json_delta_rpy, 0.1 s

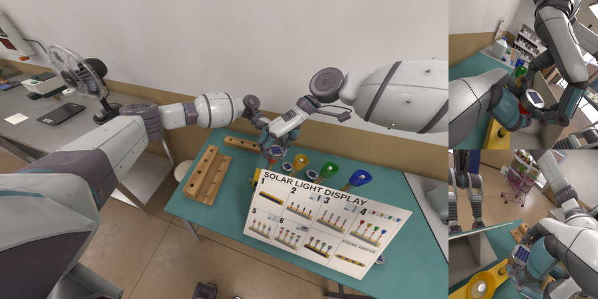R 580 -22 262, -2 -1 -100, -54 84 0, 48, tips 20 23 153, 34 94 154, 8 89 153. L 586 -24 223, -88 -19 -44, -21 98 0, 22, tips 21 -28 153, 23 -85 155, 9 -56 79. Base. Camera 159 27 691, 62 23 -75, 35 -94 0

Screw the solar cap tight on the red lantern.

{"right": {"position": {"x": 0.2, "y": -0.8, "z": 0.2}, "rotation": {"roll": 0.2, "pitch": 0.2, "yaw": -8.8}, "grip": 0.28}, "left": {"grip": 0.06}}
